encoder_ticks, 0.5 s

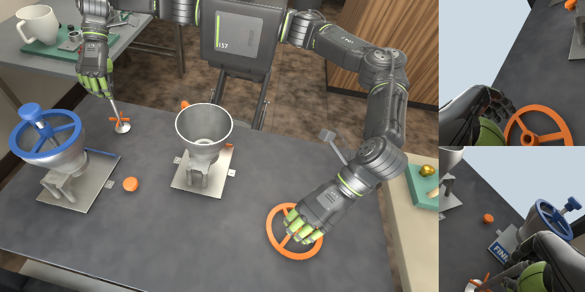R joints 105 74 -85 117 -98 69 -149, 470 -288 158, 7 3 -100, 96 26 7, 5, tips 15 36 124, 21 58 126, 4 53 125, -12 51 122, -28 52 109. L joints 103 41 -109 53 127 -56 -38, 650 300 82, 0 -3 -100, -76 65 -2, 50, tips 15 -14 124, 21 -80 125, 4 -79 125, -13 -80 122, -27 -82 109. Torso joints 278. Base. Camera 918 151 632, -60 -14 -79, -28 96 5
3241,2889,1081,3376,937,2833,353,5,15,36,124,21,58,126,4,53,125,-12,51,122,-28,52,109,3216,2517,806,2649,3498,1408,1612,50,15,-14,124,21,-80,125,4,-79,125,-13,-80,122,-27,-82,109,278,0,0,2048

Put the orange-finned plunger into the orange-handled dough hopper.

3240,2889,1081,3376,937,2833,353,0,16,45,122,21,51,123,4,52,124,-12,52,122,-28,53,109,3199,2513,807,2642,3488,1423,1615,50,15,-14,125,21,-80,125,4,-79,125,-13,-80,122,-27,-82,109,278,0,0,2048
